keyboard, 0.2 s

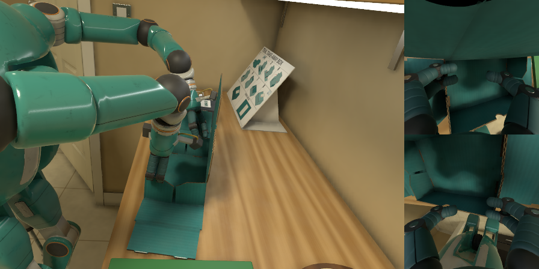R -60 383 559, -9 92 39, -9 38 -92, 47, tips 0 -33 130, 12 32 133, -12 32 132. L 41 383 697, 37 84 -39, -18 -35 -92, 46, tips 0 32 129, 12 -31 130, -12 -31 131. Base. Camera 466, 5 46 89, 99 -11 0

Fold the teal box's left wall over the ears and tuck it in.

R> d11 e1 l6 z3 index 0 0 -1 middle 0 0 -1 L> z5
